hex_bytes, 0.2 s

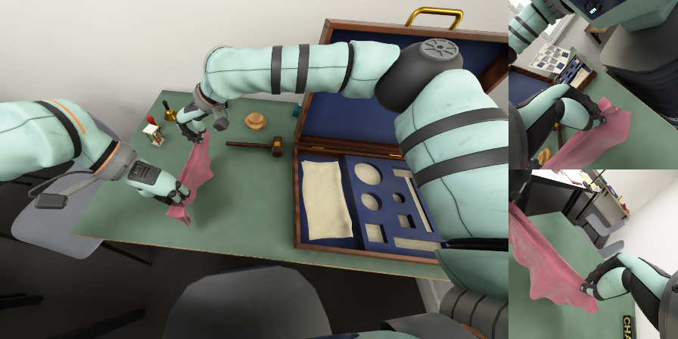R -141 344 306, 0 100 1, -99 -1 12, 0, tips 18 33 104, 18 46 105, 4 42 102. L -160 346 133, -1 100 0, -99 -1 12, 1, tips 16 -31 105, 18 -44 104, 3 -46 104. Base. Head -7 44. Camera 488, 3 85 52, 100 -3 0

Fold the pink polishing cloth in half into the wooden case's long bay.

7CB5D87AC800800800FFF8008008008008008008008008007C85E17AA8068007E5FFF800800800800800800800800800800800800800800
